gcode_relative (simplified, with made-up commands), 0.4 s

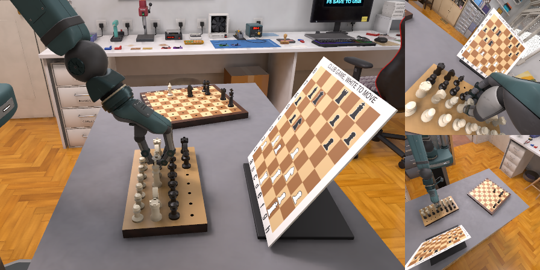R 568 -82 915, 0 0 -100, 98 -19 0, 7, tips 15 36 124, 24 58 125, 6 57 125. Camera 675 -660 1274, -1 89 -46, 100 1 0

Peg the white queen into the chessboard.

G91 G1 X-0.3 Y0.2 Z17.4 A0.0 B0.0 C0.0 S0.0
